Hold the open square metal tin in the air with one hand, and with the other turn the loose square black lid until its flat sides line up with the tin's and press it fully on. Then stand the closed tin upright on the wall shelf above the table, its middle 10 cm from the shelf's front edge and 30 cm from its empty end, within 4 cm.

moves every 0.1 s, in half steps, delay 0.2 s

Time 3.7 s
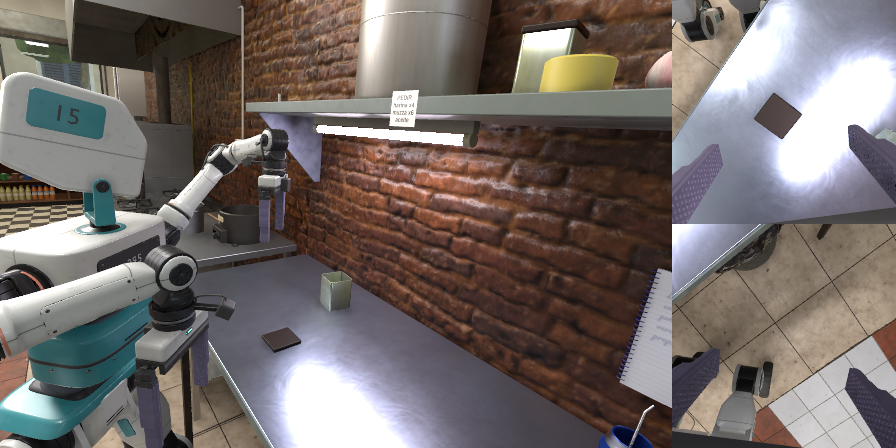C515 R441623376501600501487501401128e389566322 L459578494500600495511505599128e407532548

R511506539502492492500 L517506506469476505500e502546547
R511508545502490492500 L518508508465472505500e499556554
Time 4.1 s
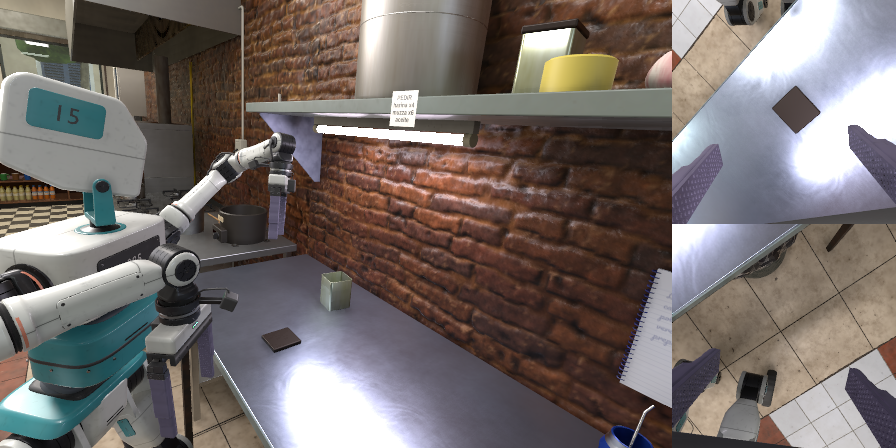C515 R443624383506600502492502400128e392566324 L462579495499597476495524597128e408539554

R511510552503488490500 L522506509458468505500e477554551
R511510550503488490500 L525504508458470505500e480562548
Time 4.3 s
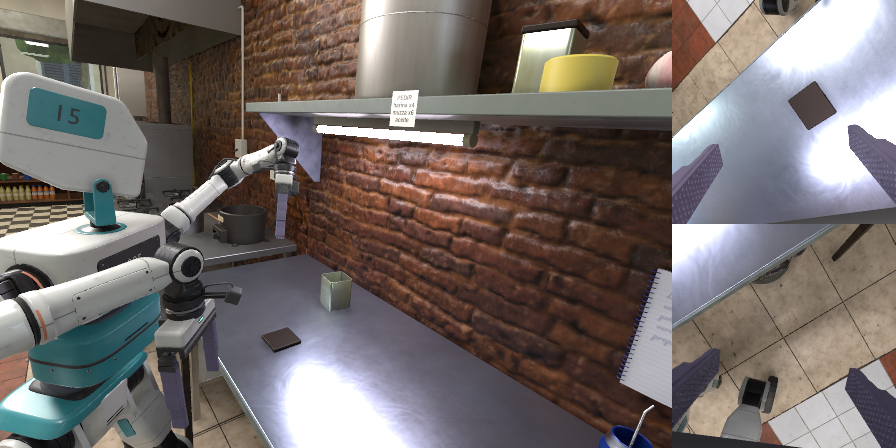C515 R444625389509600502496503400128e395565326 L464580496501592461484538591128e407545561

R513510552503490490500 L526506510460470506500e481568544
R514508553503490490500 L525504512460468506500e474570542
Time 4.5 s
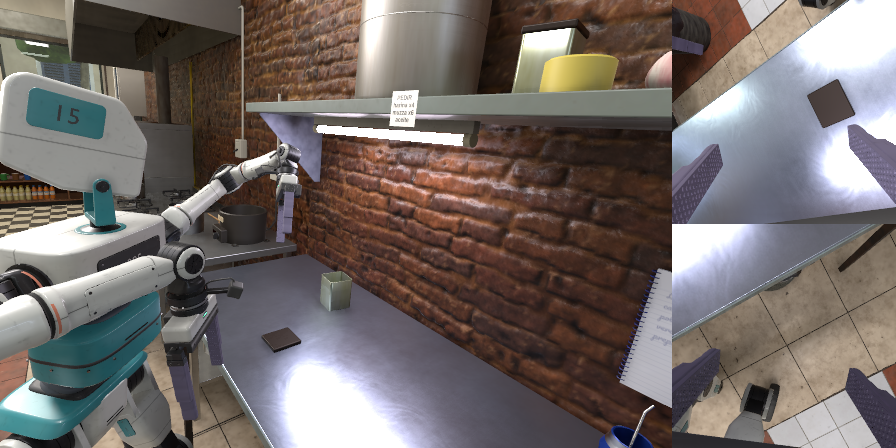C515 R446626395512599504501504400128e397564328 L467580497505585447472552581128e404551567

R513508552503488490500 L525502512461468504500e464564539
R511508550503488490500 L525502512459468504500
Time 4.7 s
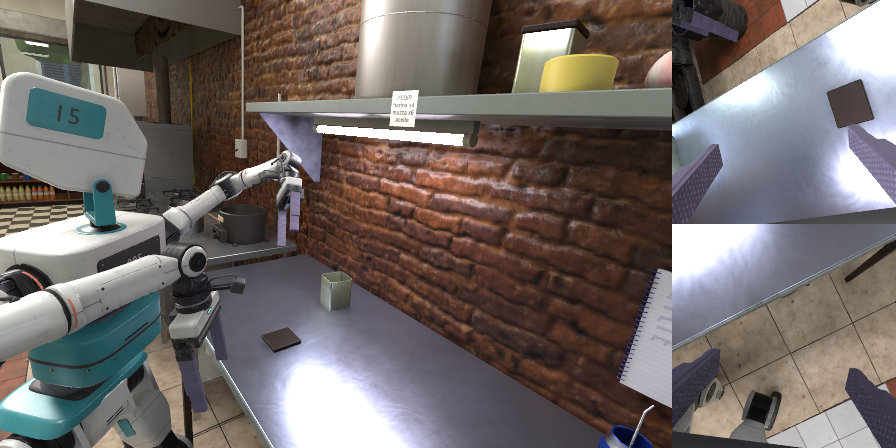C515 R447627401516599505504504400128e400564330 L470581499510576436462563568128e402559572

R511508552503490490500 L527502515458470505500
R513508552503490490500 L528502517460470506500
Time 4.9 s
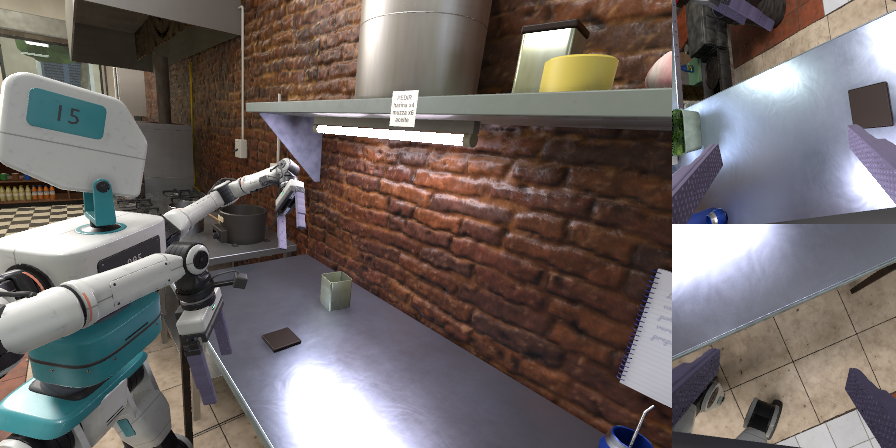C515 R449628408520598507511505401128e405564334 L473581500520562424451573548128e396569578

R514508553503490490500 L529502516461468504500
R513508550503490490500 L529502516459468504500
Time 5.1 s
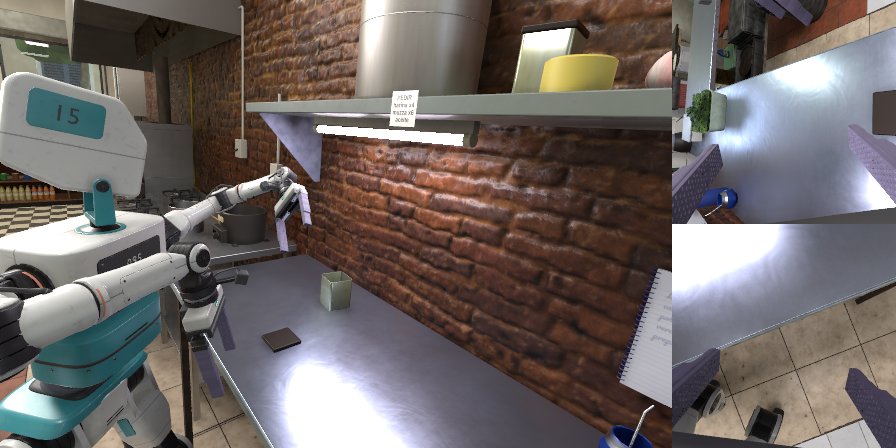C515 R450629414523597509515506401128e408564337 L476582502528551418445578530128e392576580

R513508550503488490500 L527502519458468505500
R513508552503488490500 L529502522460468506500
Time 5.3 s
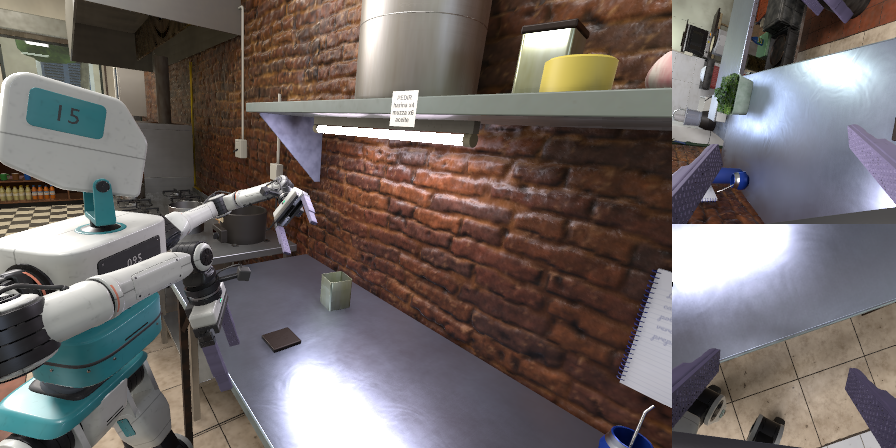C515 R451630420526596511518506402128e411564341 L480582504538538415442581510128e387583582

R511508552503490490500e520496530 L529504522461470504500
R511508552503490490500 L526506523461468504500
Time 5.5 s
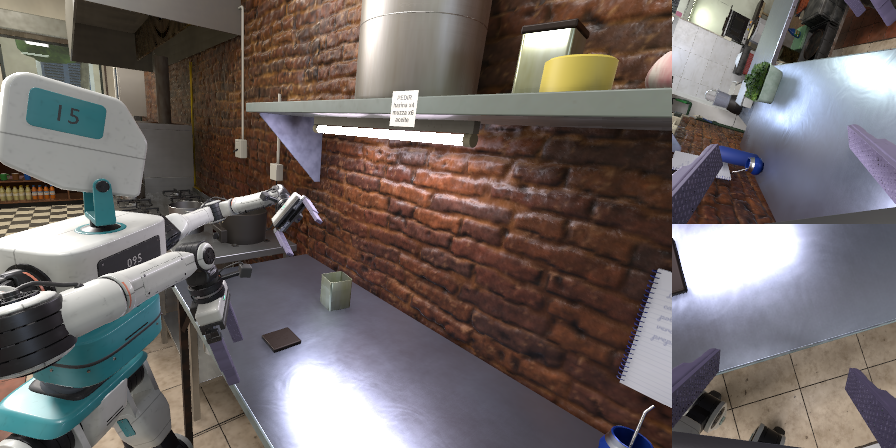C515 R453631425529595513523506403128e413564344 L483582506548526416440579490128e382589583

R513508552504490489500 L527512526463466505500
R513508552503490490500 L527518528465464504500
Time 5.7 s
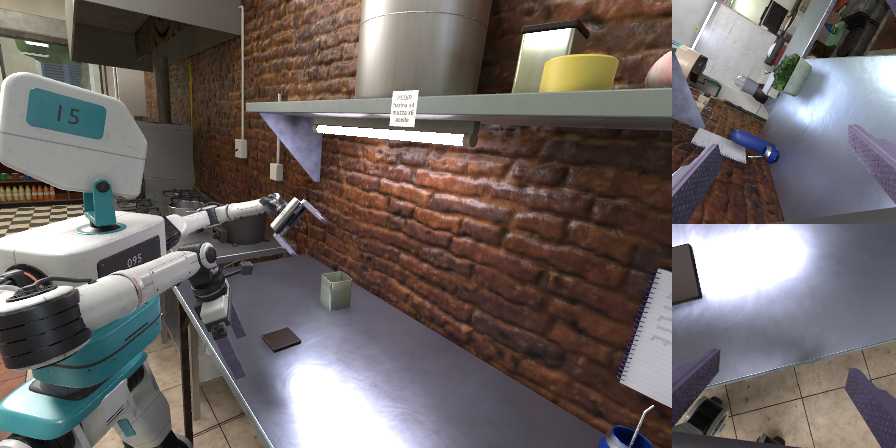C515 R454632430531594515526506404128e414564346 L485583508555516418440577476128e380592584

R511508550503488490500 L526524531467462504500e462542494
R511508552503488490500 L525530533470460503500
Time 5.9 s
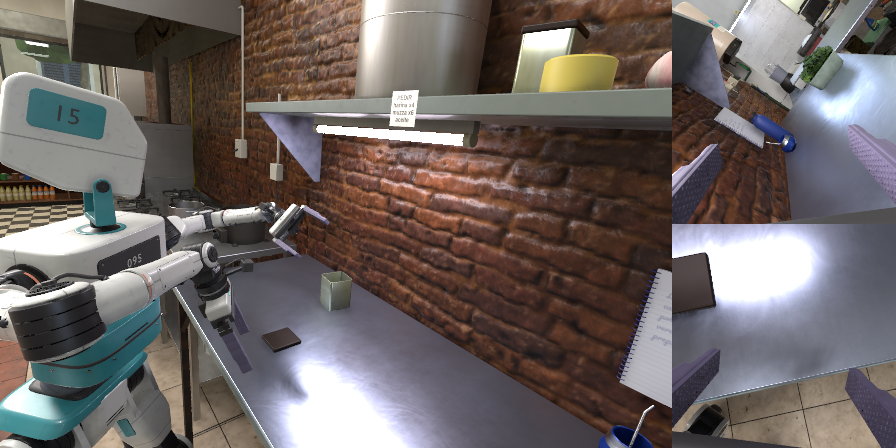C515 R455633437534592517531506405128e418564352 L489585512568504427445569453128e373598583

R511508552503490490500 L522534535472458503500
R513508552503490490500 L521542538472456503500
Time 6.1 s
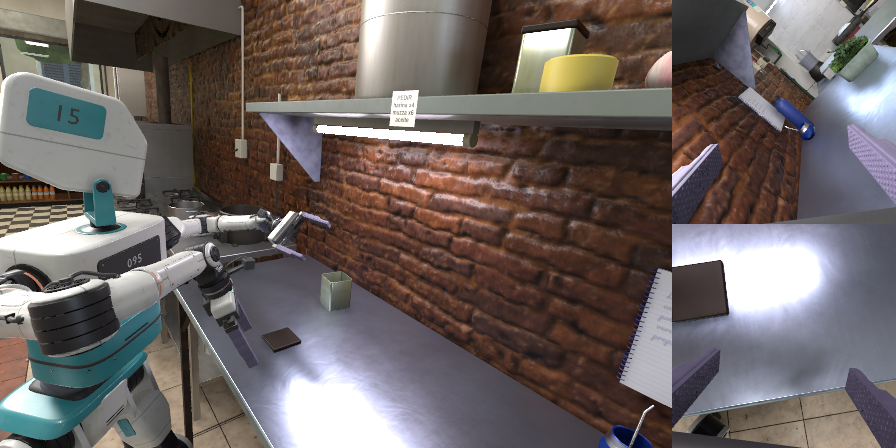C515 R456633441536591519535506406128e419565353 L491587515576498435450563441128e371601583

R513508552503490490500 L521542540472456503500
R513508552503488490500 L523542541473456504500e515472507
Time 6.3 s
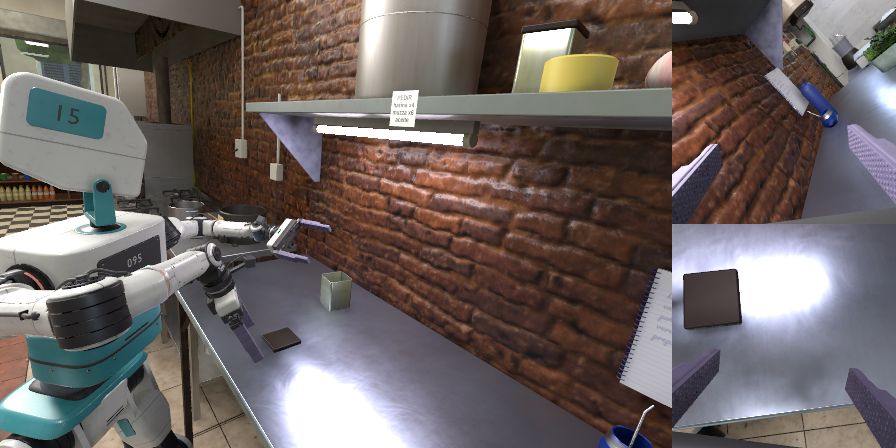C515 R457634447539590522538506408128e421565357 L493591518585493448460555427128e367603583

R513508552503488490500 L521546540473456506500e539450510
R511508552503490490500 L519546540473456504500e563444508
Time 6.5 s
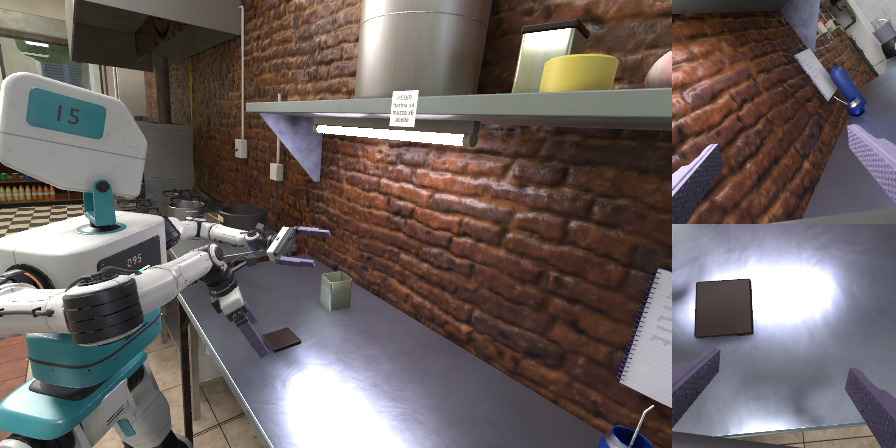C515 R459636455541588525544505410128e424567364 L496597524594489469476544413128e367601583

R511508552503490490500 L518546543473454504500e586442500
R511508552503488490500 L516546543473454504500e604440489
